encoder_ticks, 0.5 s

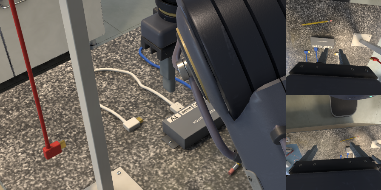R joints -9 6 8 93 -20 88 18, 391 -214 281, 0 0 -100, 0 100 0, 110. L joints -25 49 2 62 -20 78 31, 557 20 159, 1 0 -100, 1 100 0, 36. Torso joints 507. Camera 115 400 641, 62 -43 -66, -61 -79 -6
1949,2111,2138,3102,1820,3049,2258,110,1769,2602,2069,2757,1817,2939,2403,36,507

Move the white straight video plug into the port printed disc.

1949,2111,2138,3102,1821,3049,2257,110,1772,2798,2063,2560,1814,2924,2391,36,507
